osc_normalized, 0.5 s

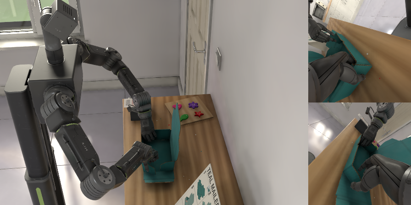R 396 -117 59, 10 -2 -99, 26 97 0, 23, tips 13 15 105, 12 64 105, 5 37 62, -8 34 55, -18 33 50. L 408 108 21, 27 17 -95, 9 97 21, 6, tips 12 -30 104, 17 -49 106, 3 -48 105, -10 -45 102, -23 -45 92. Base. Camera 363 -1424 1397, 4 80 -60, 100 -6 -2

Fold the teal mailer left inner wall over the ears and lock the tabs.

[0.002, 0.006, -0.002, 0.000, 0.000, 0.000, 0.42, 0.000, 0.000, 0.000, 0.000, 0.000, 0.000, 0.000, 0.000, 0.000, 0.000, 0.000, 0.000, 0.000, 0.000, 0.000, 0.000, 0.000, 0.000, 0.000, 0.000, 0.000, 1.00, 0.000, 0.000, 0.000, 0.000, 0.000, 0.000, 0.000, 0.000, 0.000, 0.000, 0.000, 0.000, 0.000, 0.000, 0.000, 0.000, 0.000, 0.000]
